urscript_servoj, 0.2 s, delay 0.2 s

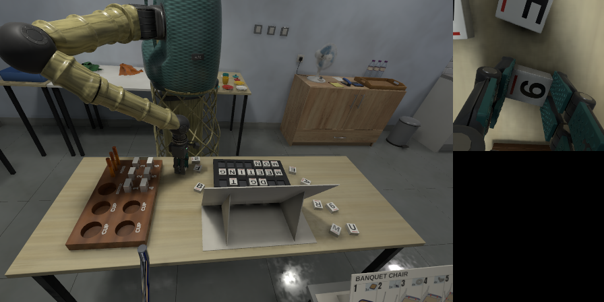R joints 91 40 41 129 -125 -54 -137, 444 -159 26, 0 0 -100, 85 -53 0, 41. Torso joints 831. Base. Camera 1206 -333 705, -71 38 -59, 41 91 9
servoj([1.5831, 0.6921, 0.7166, 2.2552, -2.1867, -0.9423, -2.3900])
rq_move(161)
set_torso([0.831])
set_base([0.000, 0.000, 0.0000])

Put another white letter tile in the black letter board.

servoj([1.6178, 0.6905, 0.7169, 2.2844, -2.1703, -0.9573, -2.3784])
rq_move(184)
set_base([0.000, 0.000, 0.0003])
